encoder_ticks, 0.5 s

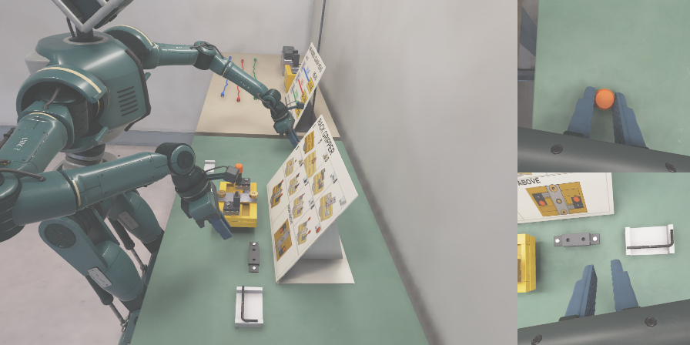R joints 82 88 -91 135 -115 63 43, 389 -315 157, 45 8 -89, 17 -98 0, 18. L joints 77 51 -105 68 -96 31 11, 626 377 20, 53 -9 -84, -21 -98 -2, 22. Torso joints 425. Base. Camera 435 -957 705, 3 85 -53, 100 -1 5
2986,3052,1009,3589,741,2763,2538,18,2926,2631,849,2823,956,2401,2170,22,425,0,0,2048

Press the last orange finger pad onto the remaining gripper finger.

2986,3052,1009,3590,741,2763,2538,18,3021,2674,836,3031,857,2498,2288,0,425,0,0,2048
